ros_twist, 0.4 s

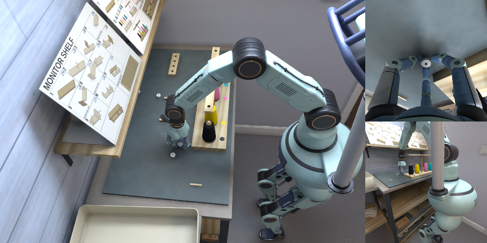R 515 0 894, 1 0 -100, -94 -35 -1, 24, tips 0 -19 147, 18 10 147, -18 10 147. Base. Camera 366 767 2053, 10 -61 -79, -100 -7 -8

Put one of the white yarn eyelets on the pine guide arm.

twist: {linear: {x: 0.000, y: 0.000, z: 0.000}, angular: {x: 0.00, y: 0.00, z: 0.00}}
gripper: {position: 0.002}
thumb: {thumb_x: 0.000, thumb_y: 0.015, thumb_z: -0.010}
index: {index_x: -0.019, index_y: -0.010, index_z: -0.013}
middle: {middle_x: 0.020, middle_y: -0.011, middle_z: -0.015}
cmd_vel: {linear: {x: 0.000, y: 0.000}, angular: {z: 0.000}}
